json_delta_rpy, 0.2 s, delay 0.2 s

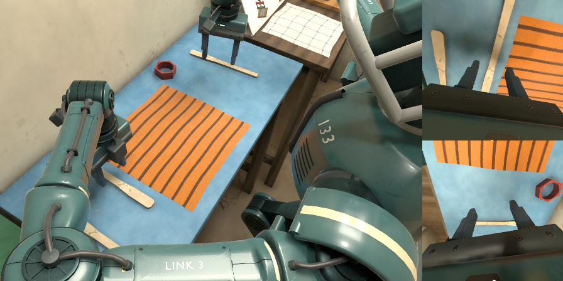R 438 -226 117, 0 0 -100, 95 30 0, 65. L 476 171 48, -1 -1 -100, -4 -100 1, 52. Base. Camera 139 438 654, 25 -58 -77, -87 -49 8

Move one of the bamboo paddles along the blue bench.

{"right": {"position": {"x": 12.2, "y": -32.0, "z": -13.8}, "rotation": {"roll": 0.2, "pitch": 0.0, "yaw": -23.6}, "grip": 0.39}, "left": {"position": {"x": -0.3, "y": -0.2, "z": -0.3}, "grip": 0.25}}
